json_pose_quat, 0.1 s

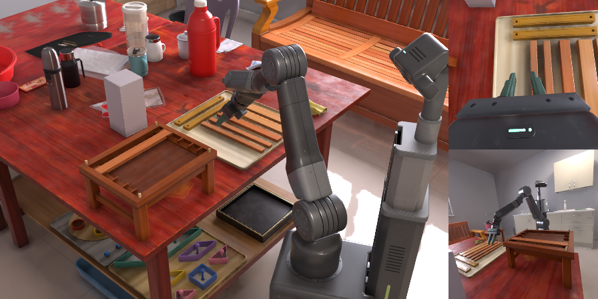R 488 -479 93, 55 -20 -81, -35 -94 0, 31. Base. Camera -37 1224 1201, 24 -79 -57, -96 -28 -1
{"arm": {"position": [0.488, -0.479, 0.093], "rotation": [0.052, 0.937, -0.170, 0.301], "gripper": 0.031}, "base": [0.000, 0.000, 0.000]}

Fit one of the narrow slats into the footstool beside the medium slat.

{"arm": {"position": [0.474, -0.503, 0.077], "rotation": [0.062, 0.932, -0.194, 0.299]}}
